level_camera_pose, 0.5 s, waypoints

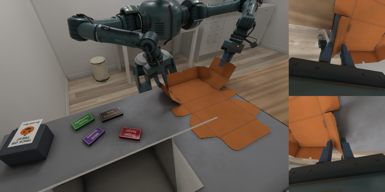R 66 376 561, 26 96 13, -87 29 -40, 26. L 419 377 722, -27 96 -12, -87 -29 -39, 24. Base. Camera 489, -3 63 78, 100 5 0
R517594390526596513413529460026 L605594431473596488413471461024 B500500500

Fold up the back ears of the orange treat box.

R516585381525596513413528459044 L612585425474596488413471461044
